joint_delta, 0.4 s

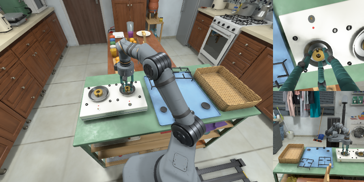R joints 35 -63 42 60 -27 93 -33, 588 121 93, 0 1 -100, -54 84 1, 44. Torso joints 654. Base. Head -10 47. Camera 19 155 668, 67 -12 -73, -17 -98 0

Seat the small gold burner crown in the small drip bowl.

R501498501501501497502494 B500500500
